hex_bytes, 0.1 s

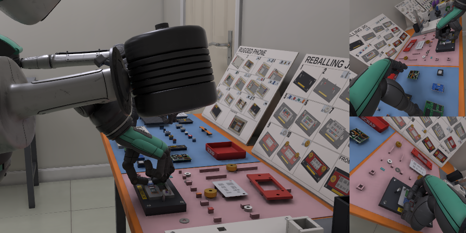R -48 317 790, 3 100 1, 99 -3 16, 0, tips 18 35 106, 18 57 108, 7 43 68, -10 41 61, -21 40 55. L -66 245 1072, 7 96 -29, -79 23 57, 96, tips 15 12 123, 21 -106 124, 4 -106 125, -13 -107 122, -28 -104 102. Base. Camera 335, 0 21 98, 100 0 0

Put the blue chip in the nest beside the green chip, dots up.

800800800800800800F458007E680E80080E800800800800800800800800800800800800800800800800000800800800800800800800800800800800800800800800800800800
